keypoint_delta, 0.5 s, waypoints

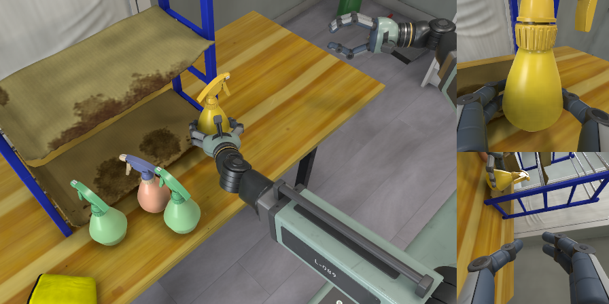R 258 609 842, -99 9 12, -7 -98 16, 30, tips 0 -25 145, 12 23 146, -12 23 147. L -54 766 689, -23 36 91, 97 1 24, 74, tips 0 48 145, 12 -44 146, -12 -43 146. Camera 874, -1 79 62, 100 2 0

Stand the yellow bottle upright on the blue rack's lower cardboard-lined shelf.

R500501501500503497500494498i500500500m500500500 L420499547429501495470500466t500487499i500509499m500509499
